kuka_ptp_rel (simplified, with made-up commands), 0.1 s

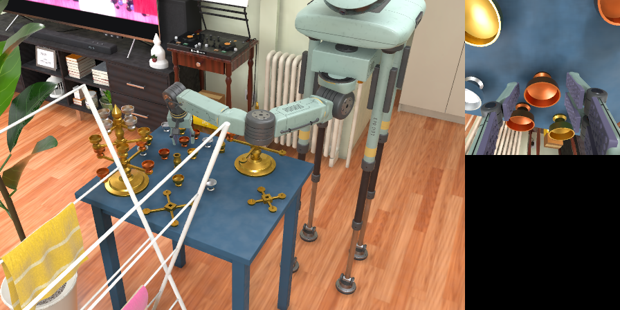R joints 17 94 89 87 71 81 -124, 431 -524 34, -29 -11 -95, 35 -94 0, 56. Torso joints 618. Base. Camera 1770 406 1044, -73 -39 -56, -47 88 0

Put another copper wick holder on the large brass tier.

PTP_REL {A1 0.04, A2 0.03, A3 0.03, A4 0.09, A5 0.06, A6 -0.08, A7 -0.13}
GRIP(16.6)
